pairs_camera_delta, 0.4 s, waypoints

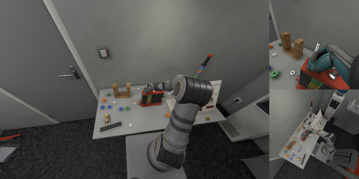R 97 11 775, -52 61 60, -13 -75 65, 17, tips 13 23 105, 18 51 106, 4 54 105. Base. Camera 791, 0 -66 -75

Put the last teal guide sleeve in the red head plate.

position x=-4 y=-28 z=-32 rotation rx=+0.0 ry=-0.2 rz=-1.1 grip=+11 thumb thumb_x=+0 thumb_y=-6 thumb_z=+0 index index_x=+0 index_y=+8 index_z=+0 middle middle_x=+0 middle_y=+7 middle_z=+0 | base forward=+0 left=+0 turn_left=+0.0
